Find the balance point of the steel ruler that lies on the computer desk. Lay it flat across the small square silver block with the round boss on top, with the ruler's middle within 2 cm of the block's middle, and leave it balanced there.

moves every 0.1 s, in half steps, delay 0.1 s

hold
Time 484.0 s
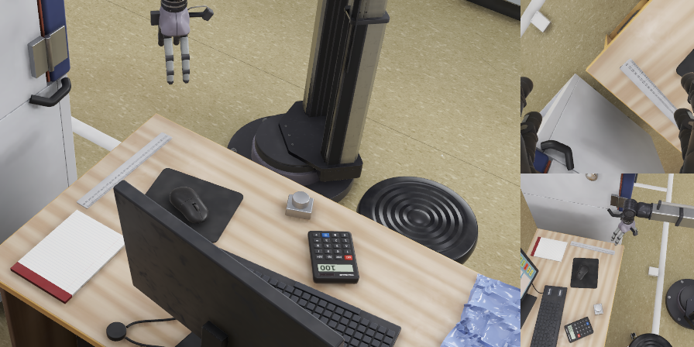C544 R474805660500600500523500403126t518426647i518574647m482574647r482426647e486744682

hold
hold
hold
R500500500
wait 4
R500500498500502500500
R498500494496510502500t500506500i500494500m500494500r500506500
R493500486492522504500t500512500i500489500m500489500r500511500
R489498479488534507500t500511500i500489500m500489500r500511500
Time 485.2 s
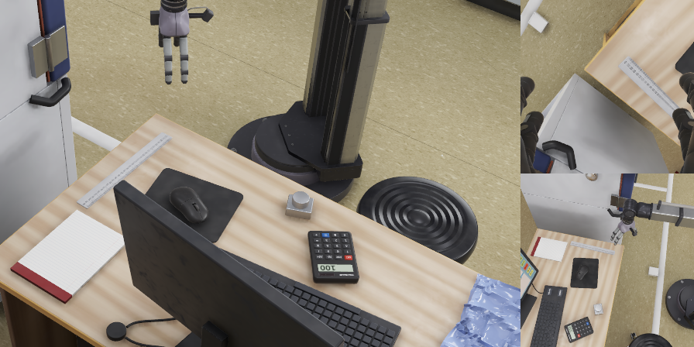C544 R473805659498600497515498401119t518432647i518567647m482567647r482433647e486744682

R484498471482544507500t500509499i500490499m500490499r500510499
R484496469478550507500t500506500i500489500m500489500r500511500
R482494469478552505500t500505500i500489500m500489500r500511500
R482492467476552503500t500505500i500488500m500488500r500512500
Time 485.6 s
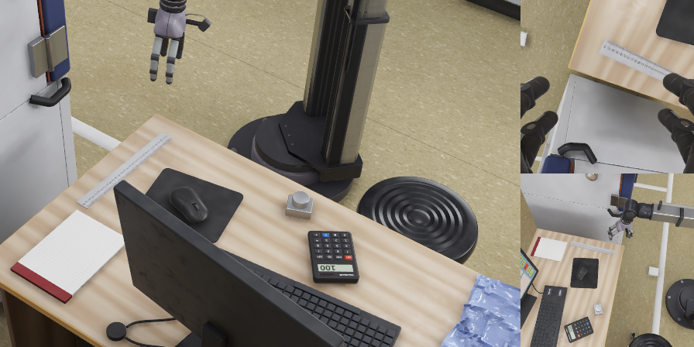C544 R469804651489598484475481405093t518443647i518552647m482552647r482448647e487744683

R482490467474552504500t500507500i500489498m500489498r500511498
R484486467472552502500t500508500i500489493m500489493r500511493
R484486467472550498500t500508500i500488487m500488487r500512487
R482484467472550496500t500509498i500488486m500488486r500512486
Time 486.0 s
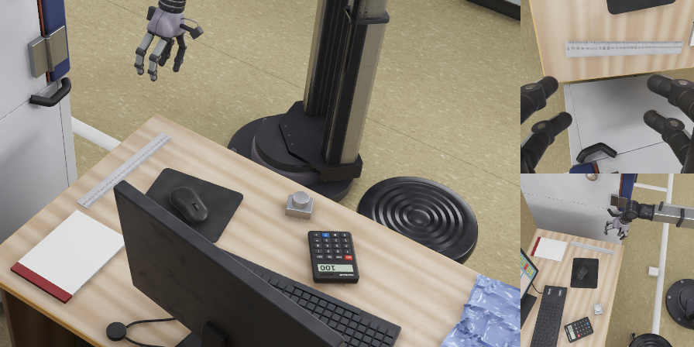C544 R465801643480593470441464428067t518453647i518536637m482536637r482464637e489744684

R482482467470550496500t500509494i500496493m500496493r500504493
R484480467470548494500t500509491i500497496m500497496r500503496
R482478467467548492500t500510487
R482478467465546490500t500510493i500496498m500496498r500504498
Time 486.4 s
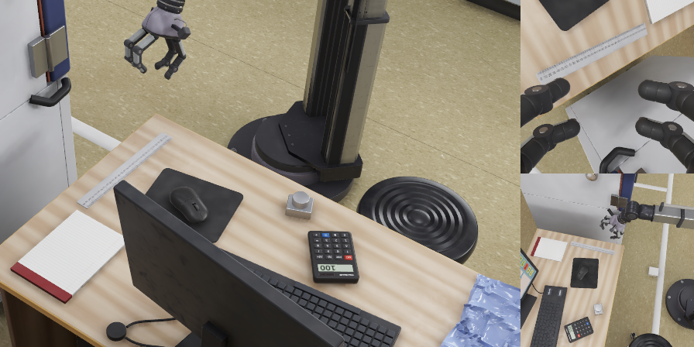C544 R460797636471586458418455464049t518466635i518531631m482531631r482469631e490744684

R482476467465546488500t500512499i500485493m500485493r500515493
R482474467465544488500t500497502i500500499m500500499r500500499
R482470467465542486500t500498496i500504501m500504501r500496501
R482468467463540484500
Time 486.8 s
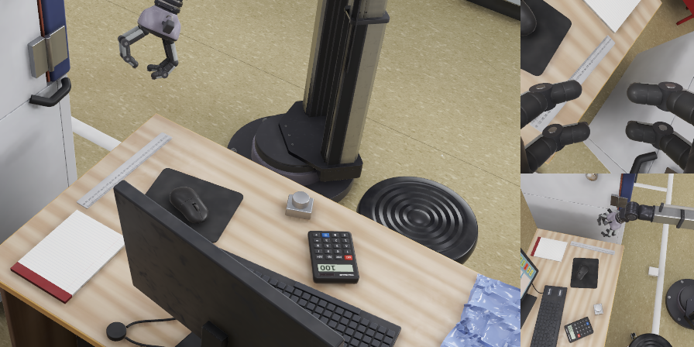C544 R456791628464577447409460504045t518469633i518529630m482529630r482471630e490744683

R482468465461540482500
R482470467459538480500
R482468467459536480500
R482466469461534480500
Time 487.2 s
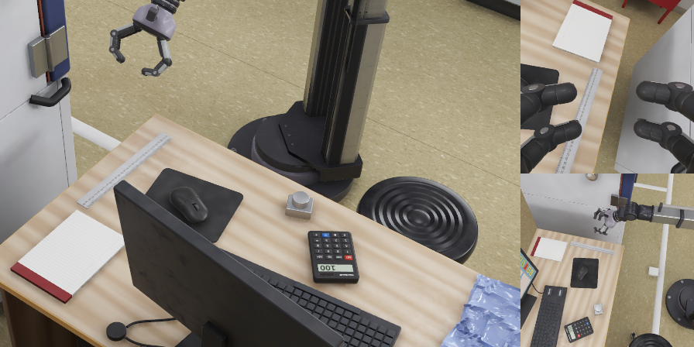C544 R453785621458566438410477536046t518469631i518531630m482531630r482469630e490744682

R484466469463532480500
R488472475469524484500
R491480483477516487500
R496488492488508493500
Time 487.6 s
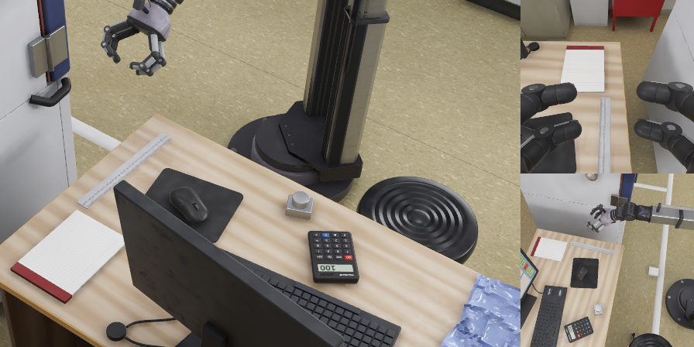C544 R450779616454556432417499555046t518469631i518531630m482531630r482469630e489744680

hold
R500498500
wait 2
R500504500
R500512500e502512498
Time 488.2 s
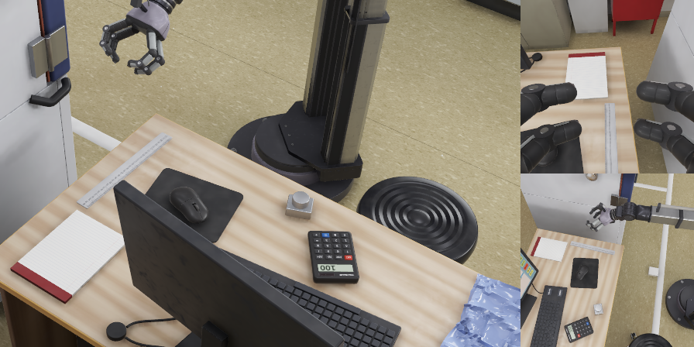C544 R449778615453556431417500556046t518469631i518531630m482531630r482469630e489744680

R500522500e502522498
R500532500e502532500
R500540500e500538498
R500548500e500542496
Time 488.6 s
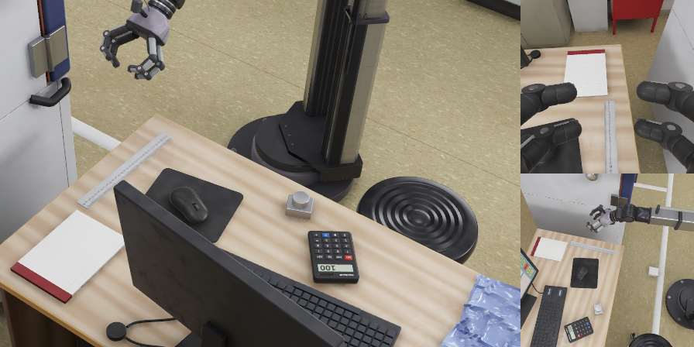C544 R449784615453556431417500556046t518469631i518531630m482531630r482469630e489751680

R500556500e498544494
R500556500e498544494
R500554500e500544496
R500550500e500544498
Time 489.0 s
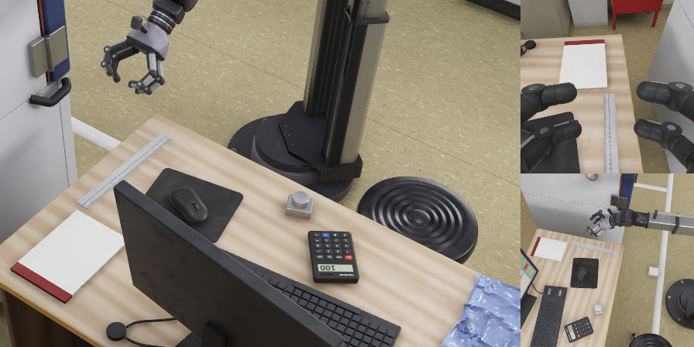C544 R449796615454557432417500556046t518469631i518531630m482531630r482469630e489761679

R500552500e500544498
R500550500e500544498
R500550500e500544498
R500550500e500544498
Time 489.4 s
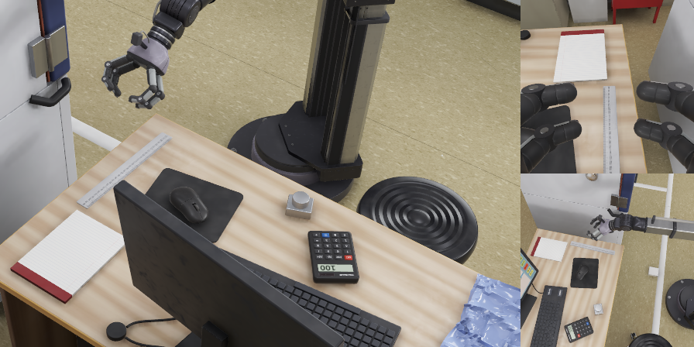C544 R449805615454557432417500556046t518469631i518531630m482531630r482469630e489771679

R500550500e500544498
R500550500e500544498
R500550500e500544498
R500550500e500544498
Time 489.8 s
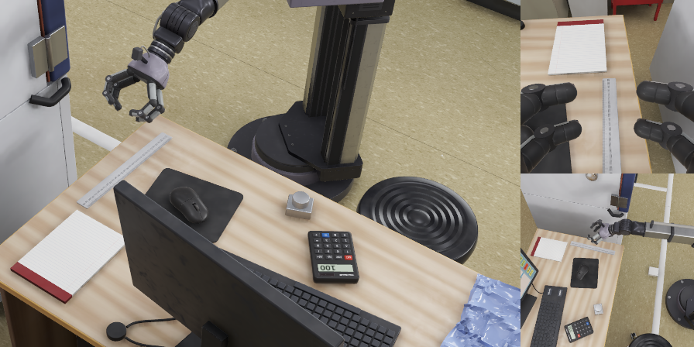C544 R449816615454557432417500556046t518469631i518531630m482531630r482469630e489781679

R500550500e500542498
R500550500e500544498
R500550500e500544498
R500550500e500542498
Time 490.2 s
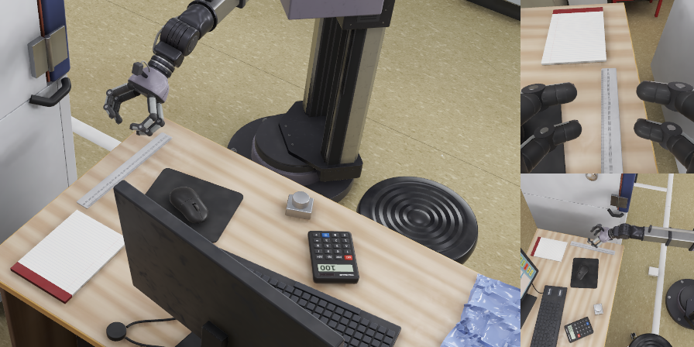C544 R449825615454557432417500556046t518469631i518531630m482531630r482469630e489791679

R500550500e500544500
R500548500e500544500
R500548500e500544500
R500548500e500544500
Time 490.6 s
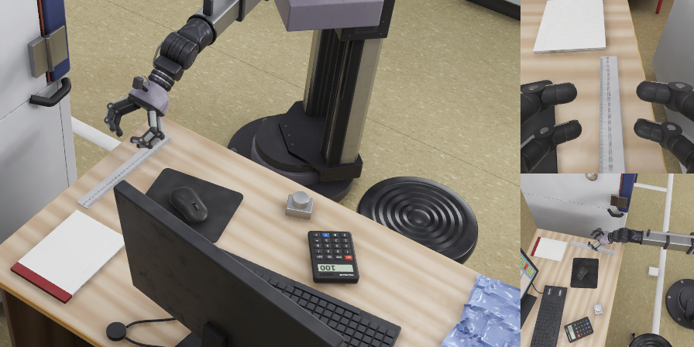C544 R449834615454557432417500556046t518469631i518531630m482531630r482469630e489801679

R500544500e502544500
R500536500e502542504
R500526500e502528502
R500512500e500514500
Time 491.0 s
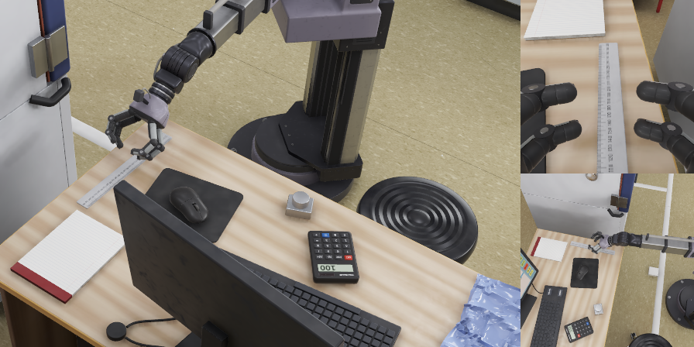C544 R449843615453556431417500556046t518469631i518531630m482531630r482469630e489809680

hold
R500500500
hold
hold
R498508498504500498500
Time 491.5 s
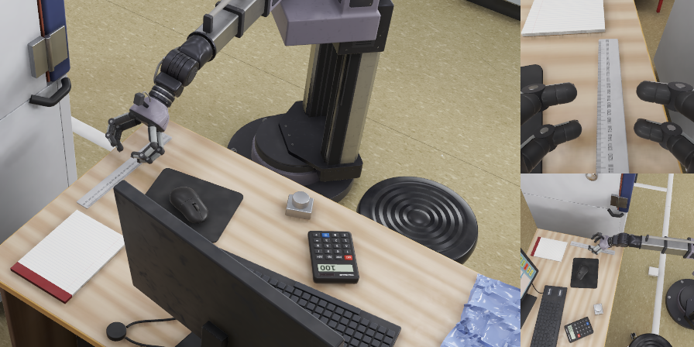C544 R449844615454556431417500556046t518469631i518531630m482531630r482469630e489810680

R494516496508500496500
R492526495514500493500
R492530495515500489500
R494528496513500489500
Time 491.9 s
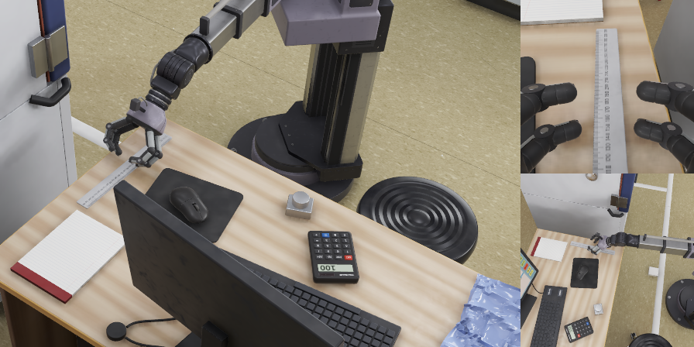C544 R448850614457565437417500556046t518469631i518531630m482531630r482469630e486810676

R498520498512500493500
R500510500
R500504500
hold
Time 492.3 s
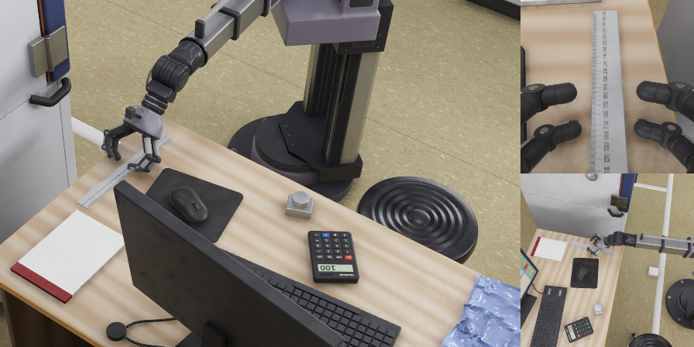C544 R448852614459568440417499556046t518469631i518531630m482531630r482469630e485810674

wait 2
R500502500
R500506500
R500508500
R500508500
R500508500
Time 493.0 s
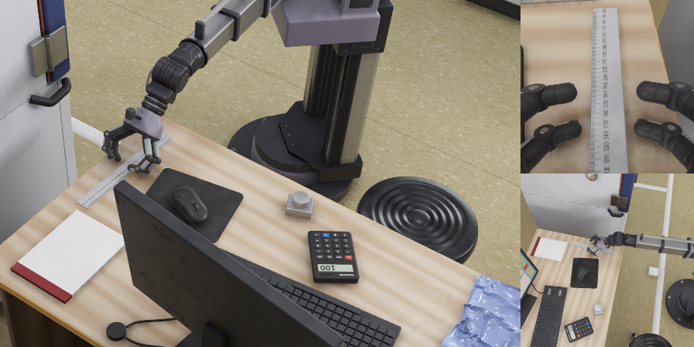C544 R448853614459568440417499556046t518469631i518531630m482531630r482469630e485811674

R500508500
R500500500
hold
Rm500500501
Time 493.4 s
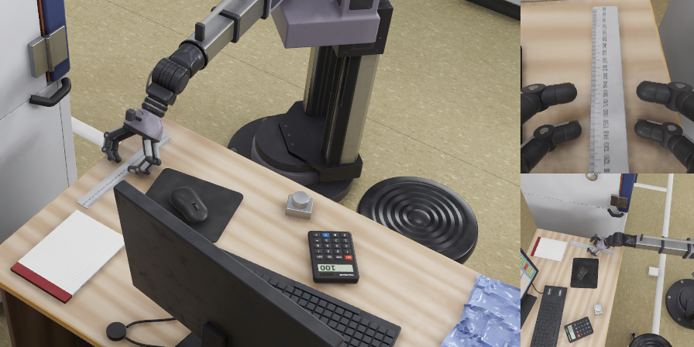C544 R448853614459568440417500556046t518469631i518531630m482531630r482469630e485811673

Rr500500501
hold
Rt500501500i500498500m500498501r500502501
Rt500506500i500492500m500492500r500507500
Rt500512500i500488500m500488500r500512500
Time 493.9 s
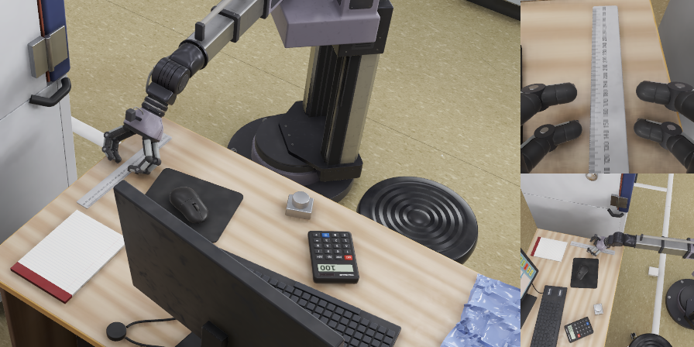C544 R448853614459568440417500556039t518472631i518527630m482527631r482472630e485811674

Rt500512500i500488500m500488500r500512500
Rt500509500i500495500m500495500r500507500
Ri500495500m500499500r500500501
Rt500496498i500494497m500492496r500507496
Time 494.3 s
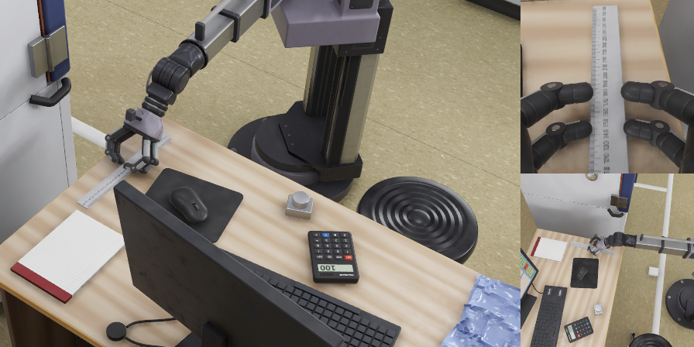C544 R448853614459568440417500556019t518483631i518518630m482522631r482478631e485811674

Rt500502495i500484491m500481490r500518490
Rt500510491i500476483m500471481r500528482
Rt500514491i500478484m500468478r500532478
Rt500509496i500488493
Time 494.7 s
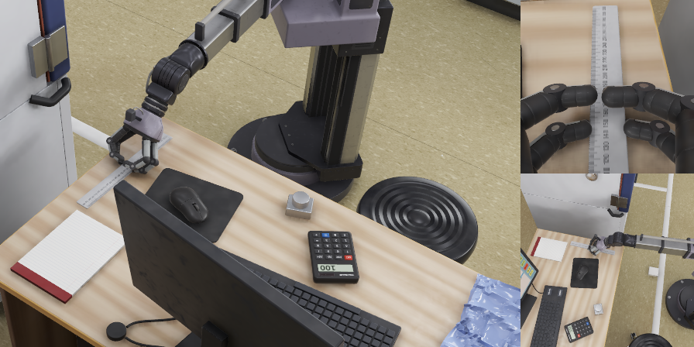C544 R448853614459568440417500556000t518488625i518501622m482522631r482478630e485811674

Rt500503500i500496500m500472482r500528482
Rt500500501i500500502m500476487r500523487
Rt500496502i500505503m500482491r500518491
Rt500493505i500515509m500494500r500506500
Rt500497505i500514508m500493500r500507500
Rm500492499r500508499
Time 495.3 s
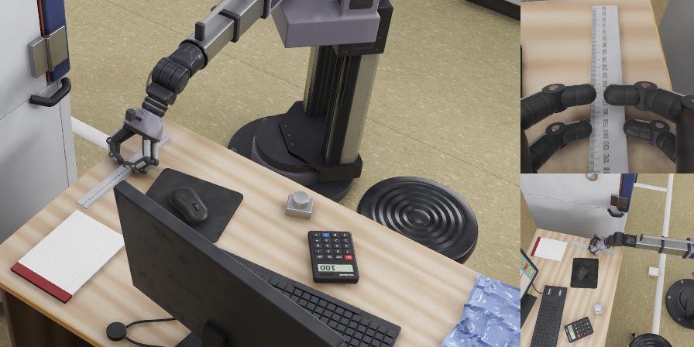C544 R448853615459568440417499556015t518483630i518513630m482521632r482478632e485811674

Rm500491499r500509499
Rt500501500m500490498r500510498
Rt500503499i500498500m500495498r500505498
Rt500502499i500497499m500493497r500507497
Rt500508495i500488493m500484491r500516491
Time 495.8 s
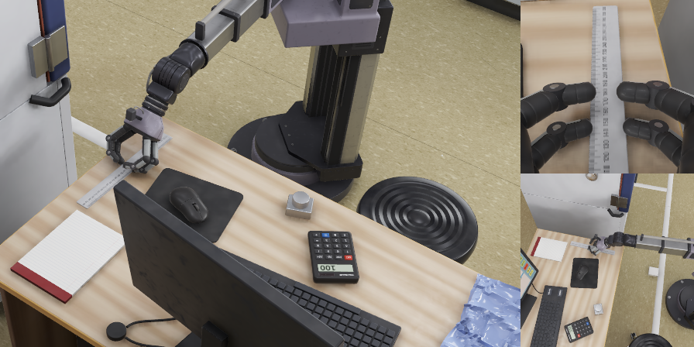C544 R448853615459568440417499556014t518485630i518515630m482521632r482478632e485811674

Rt500514491i500479486m500473484r500526484
Rt500517488i500475481m500466476r500533476
Rt500512493i500482488
Rt500508496i500486491m500470480r500530481
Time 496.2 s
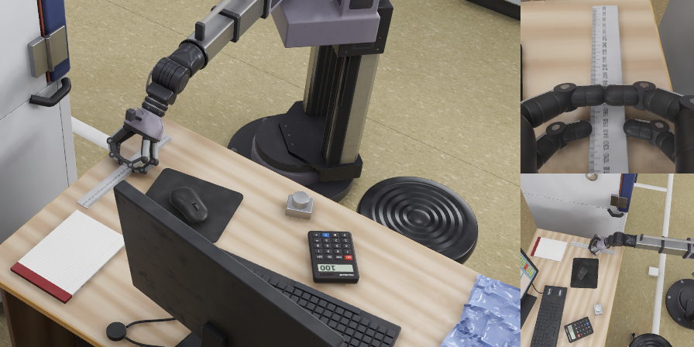C544 R448853615459568440417499556000t518493626i518504626m482522631r482478631e485811674

Rt500504498i500491494m500474485r500525485
Rt500500499i500497497m500480490r500520490
Rt500496501i500502500m500486494r500514494
Rt500492503i500509503m500493497r500507497
Rt500493503i500510504m500494498r500506498
Rt500501500i500500499m500486494r500514494
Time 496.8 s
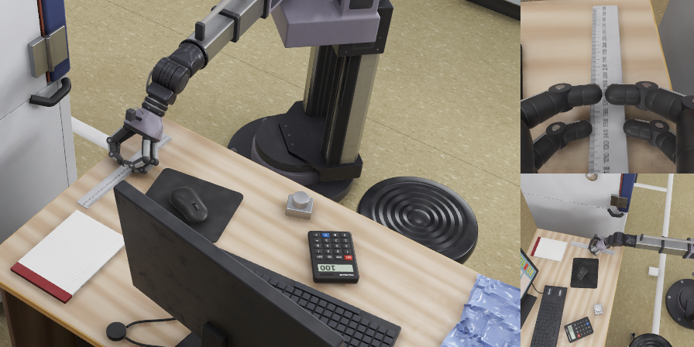C544 R448853615459568440417499556009t518486628i518511628m482522631r482478631e485811674

Rt500511494i500486491m500475486r500524487
Rt500518488i500475481m500467476r500533476
R500498500t500513491i500481486m500466476
R500488500t500508495i500485490m500468479r500532479e500488500
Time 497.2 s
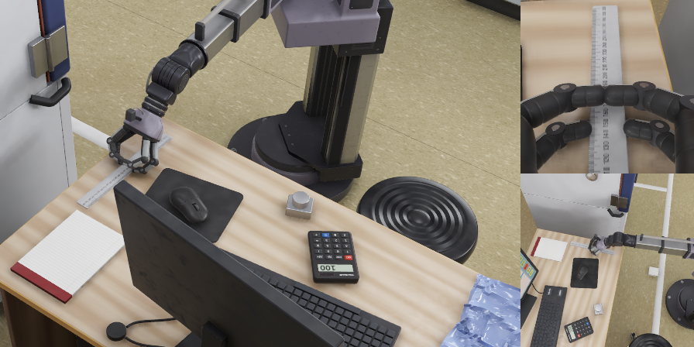C544 R448853615459568440417499556000t518493625i518505624m482521631r482478631e485811674

R500472500t500504498i500490494m500473484r500527484e500472500
R500456500t500501500i500496497m500478488r500522489e500462502
R500446500t500497502i500501501m500484493r500516493e502454504
R500446500t500493503i500507503m500491496r500509496e502456504
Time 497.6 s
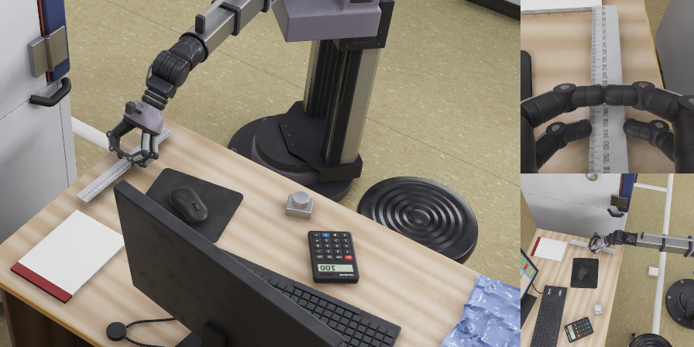C544 R448844614458567439417499556000t518491627i518505625m482521632r482478631e485804674

R500452500t500492504i500510505m500494498r500506498e500456500
R500466500t500498501i500504501m500489495r500511495e498462496
Rt500508496i500490493m500478488r500522488
Rt500517489i500478483m500469478r500531479
